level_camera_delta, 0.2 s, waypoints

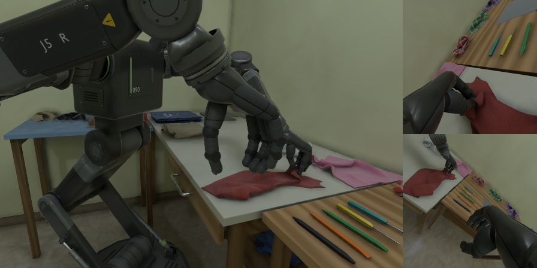R 53 127 313, 0 100 0, 91 0 40, 40, tips 15 20 124, 21 74 125, 4 74 126, -13 75 122, -28 77 109. L 330 304 696, 9 100 -2, -96 9 27, 0, tips 12 -39 125, 21 -52 126, 5 -53 126, -13 -47 122, -28 -49 110. Base. Camera 1139, 1 26 96, 100 -4 0

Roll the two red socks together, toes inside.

R500500500500500500501t500500501i500501500m501501500r500500500l500500500 L500499501t506472487i498514494m500507496r500496500l499497501 B500500499
